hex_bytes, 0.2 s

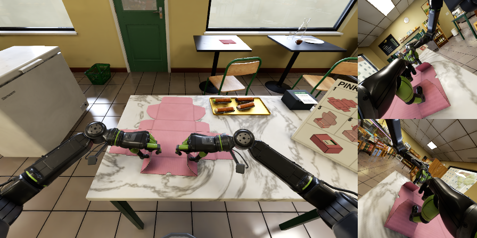R 19 485 296, -58 82 2, -82 -58 4, 23, tips 17 20 107, 17 73 108, 6 43 74, -10 40 66, -21 39 60. L -95 486 304, 57 82 -4, -82 57 6, 23, tips 17 -20 106, 17 -72 107, 6 -44 74, -10 -40 67, -22 -39 59. Base. Camera 547, 0 69 72, 100 0 0

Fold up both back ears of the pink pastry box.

80174E717902800807C317FF8137FA8008008008008008008008008008008008007FC8BA71E70C7F6804C5E800800800800800800800800800800800800800800800800800800
